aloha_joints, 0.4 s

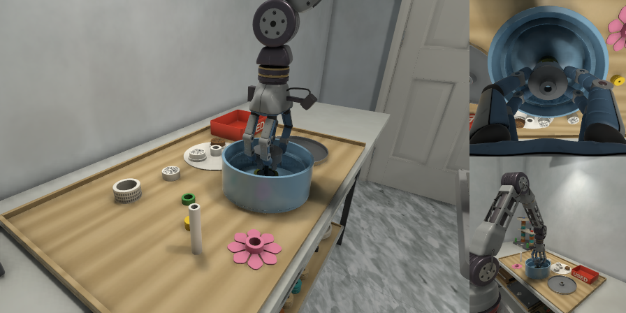R joints -17 25 117 0 38 -73, 758 140 105, 0 0 -100, 0 100 0, 49, tips 19 -32 146, 18 33 146, -18 34 146, -18 -33 146. Torso joints 361. Base. Camera 509 640 362, 50 -75 -44, -83 -56 1
[-0.295, 0.442, 2.036, -0.001, 0.666, -1.272, 0.39, 0.019, -0.032, 0.146, 0.018, 0.033, 0.146, -0.018, 0.034, 0.146, -0.018, -0.033, 0.146, 0.361, 0.000, 0.000, 0.000]

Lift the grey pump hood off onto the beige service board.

[-0.319, 0.376, 1.956, -0.001, 0.814, -1.248, 0.27, 0.018, -0.019, 0.143, 0.018, 0.014, 0.141, -0.018, 0.013, 0.141, -0.018, -0.013, 0.142, 0.361, 0.000, 0.000, 0.000]
